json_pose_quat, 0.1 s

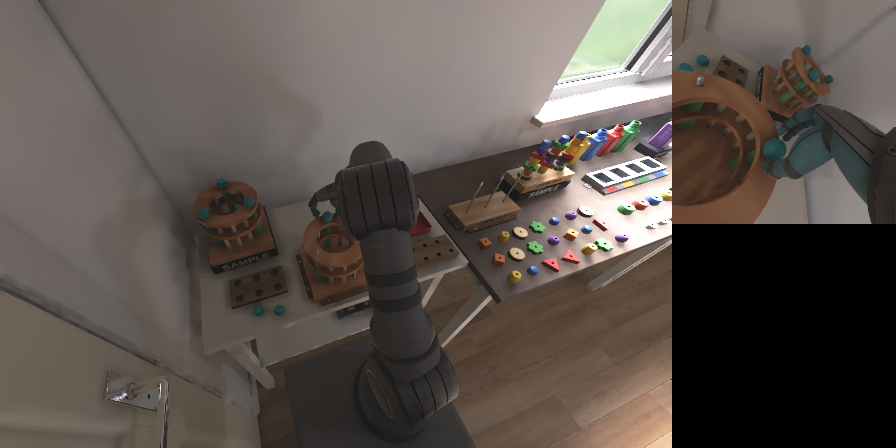R 508 -20 169, 0 -1 -100, 50 87 0, 38, tips 13 14 104, 20 65 105, 6 65 105. Base. Camera 12 132 743, 61 -22 -76, -34 -94 0
{"arm": {"position": [0.508, -0.020, 0.169], "rotation": [0.001, 0.260, 0.966, -0.003], "gripper": 0.038, "thumb": [0.013, 0.014, 0.104], "index": [0.020, 0.065, 0.105], "middle": [0.006, 0.065, 0.105]}, "base": [0.000, 0.000, 0.000]}

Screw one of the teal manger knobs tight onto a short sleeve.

{"arm": {"position": [0.508, -0.021, 0.168], "rotation": [-0.002, -0.056, 0.998, 0.002], "middle": [0.005, 0.065, 0.106]}}
